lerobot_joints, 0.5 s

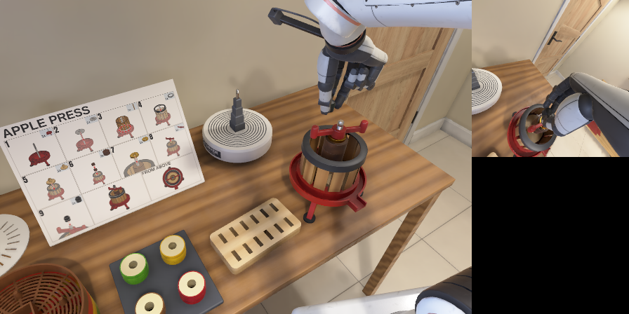R joints -14 -10 119 -56 66 60, 539 14 296, 2 1 -100, 70 -72 0, 16, tips 22 46 176, 34 84 178, 8 82 178, -15 60 80, -31 59 72. Torso joints 488. Base. Camera -38 317 711, 72 -11 -69, -15 -99 0
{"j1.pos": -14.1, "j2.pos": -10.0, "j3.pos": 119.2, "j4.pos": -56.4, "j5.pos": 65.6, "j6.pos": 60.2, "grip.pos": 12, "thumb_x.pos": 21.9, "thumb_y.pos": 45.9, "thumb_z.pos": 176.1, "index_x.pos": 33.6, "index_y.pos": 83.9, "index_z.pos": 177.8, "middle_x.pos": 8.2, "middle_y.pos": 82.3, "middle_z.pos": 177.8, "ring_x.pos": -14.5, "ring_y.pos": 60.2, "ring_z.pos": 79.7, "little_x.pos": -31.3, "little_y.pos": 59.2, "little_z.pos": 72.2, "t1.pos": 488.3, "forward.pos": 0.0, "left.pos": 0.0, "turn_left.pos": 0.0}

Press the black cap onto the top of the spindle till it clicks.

{"j1.pos": -10.9, "j2.pos": -13.8, "j3.pos": 123.3, "j4.pos": -55.6, "j5.pos": 63.8, "j6.pos": 58.0, "grip.pos": 1, "thumb_x.pos": 20.9, "thumb_y.pos": 58.9, "thumb_z.pos": 173.2, "index_x.pos": 32.6, "index_y.pos": 78.0, "index_z.pos": 175.8, "middle_x.pos": 8.2, "middle_y.pos": 75.3, "middle_z.pos": 174.8, "ring_x.pos": -14.6, "ring_y.pos": 61.2, "ring_z.pos": 78.7, "little_x.pos": -30.7, "little_y.pos": 59.2, "little_z.pos": 72.1, "t1.pos": 488.3, "forward.pos": 0.0, "left.pos": 0.0, "turn_left.pos": 0.0}
